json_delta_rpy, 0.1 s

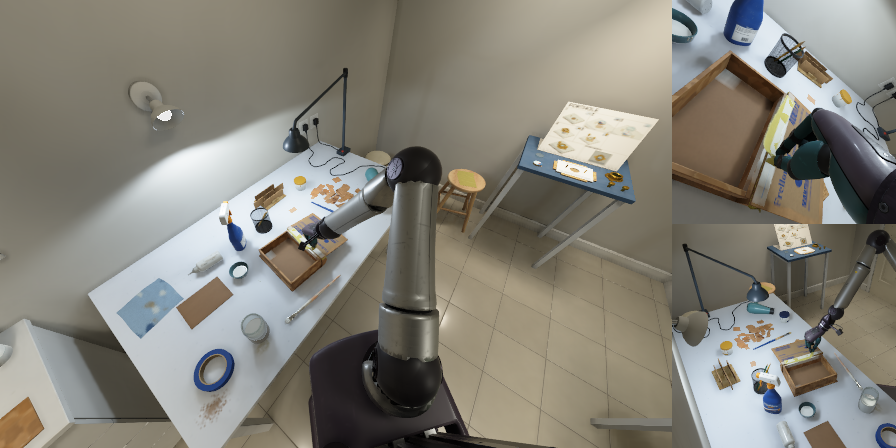R 570 120 92, 2 -3 -100, 87 50 1, 0, tips 14 41 125, 16 52 126, 6 45 63, -10 43 56, -22 42 51. Base. Camera 19 137 849, 64 -14 -76, -21 -98 0

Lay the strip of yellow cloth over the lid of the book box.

{}
